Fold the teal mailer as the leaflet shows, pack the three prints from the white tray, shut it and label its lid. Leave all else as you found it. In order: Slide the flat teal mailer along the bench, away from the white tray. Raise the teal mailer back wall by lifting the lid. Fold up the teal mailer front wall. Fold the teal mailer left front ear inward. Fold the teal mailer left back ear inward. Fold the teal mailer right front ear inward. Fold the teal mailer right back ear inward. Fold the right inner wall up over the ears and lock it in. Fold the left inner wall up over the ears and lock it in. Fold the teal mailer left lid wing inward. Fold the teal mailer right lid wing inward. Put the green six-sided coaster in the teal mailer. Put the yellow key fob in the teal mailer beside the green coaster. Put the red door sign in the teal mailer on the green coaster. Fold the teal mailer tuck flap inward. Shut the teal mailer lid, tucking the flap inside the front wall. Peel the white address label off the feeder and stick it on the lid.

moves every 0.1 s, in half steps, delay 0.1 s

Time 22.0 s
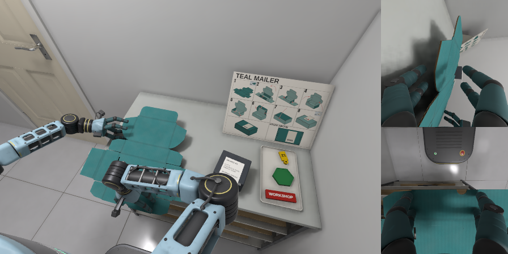C551 R442687310500600500403500526112t518434631i519566631m481567631r481434631e513615286 L423672384595529505530405491066t518541631i519459631m481459631r481541631e334631317

R503464510m500499501 L530498489500512500500
R508456537
R516466570 L502498497
R521480598m500500499
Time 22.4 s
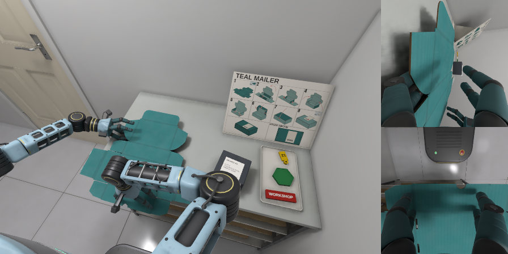C551 R443682313500600500403500526112t518434631i519566631m481566632r481434631e514614287 L428672383596529498529405489066t518541631i519459631m481459631r481541631e340631319

R525488611e477482523
R524492605
R522494594
R515504565
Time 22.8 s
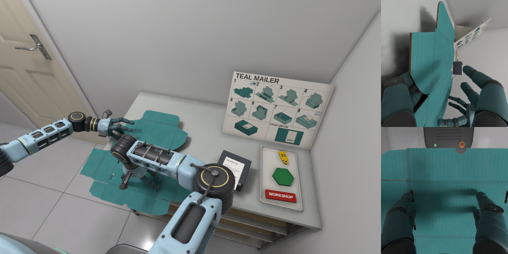C551 R447680331500600499403501526112t518434631i519566631m481566631r481434631e510611290 L428672383596529498529405489066t518541631i519459631m481459631r481541631e340631319

R510516534
R505526511m500500501
R502530501503500500500
R501526498r500500501
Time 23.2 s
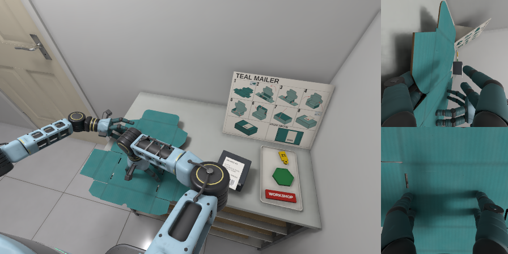C551 R448682337500600499403500526112t518434631i519566631m481567631r481434631e508611292 L427672383596529498529405489066t518541631i519459631m481457631r481541631e340631319

R501520498
Lm500505500
Rt500501500m500499500 Lm500507500
Ri500499500
Lm500509500
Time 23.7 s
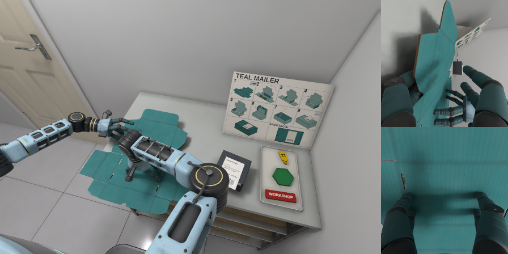C551 R448683337500600500403500526112t518433631i519567631m481567631r481433631e508612291 L428672383596529498529405489066t518541631i519459631m481454631r481541631e340631319

R501514496 L500496497504502501500t500498500i500503500m500504500r500498500
R500514493500502500500t500502501i500499500 L499490492516508502500t500493499i500510499m500511500r500490499
R499512492500504500500m500499501 L499486484529514501500t500487499i500519498m500520499r500481498
L498482479538520502500t500501500i500499500m500506500r500501500
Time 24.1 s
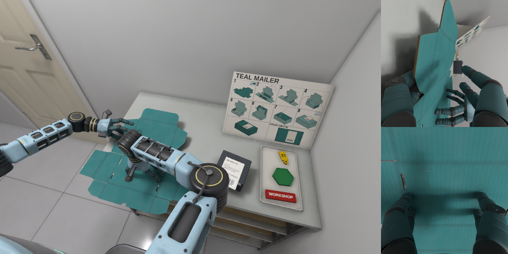C551 R448684337500600501403500526112t518433631i519566631m481566631r481433631e508612291 L427671382596529498529406483057t518537631i519464631m481456631r481536631e340631319

Rr500502500 L499482474542522500500t500503500i500496500m500505499r500505500
R500512493503502500500t501503501m500499500 L497484476542522500500i500491501
R500512490507502497500 L495486477543520498500i500496500m500506500r500503500
R499512492510502497500m500498500 L493486478543520498500m500507500
